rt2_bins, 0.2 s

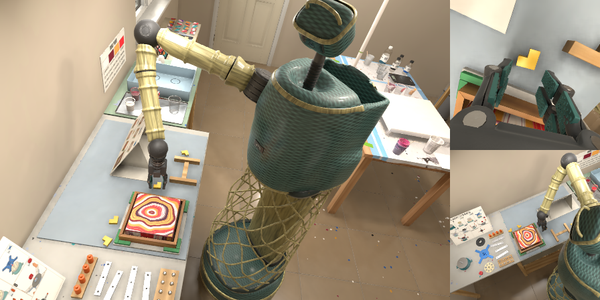R 510 -272 868, 0 1 -100, -89 45 1, 50. Base. Camera 890 648 2067, -46 -57 -68, -85 50 16

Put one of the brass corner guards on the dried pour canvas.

0 127 125 123 127 127 131 141 128 128 128
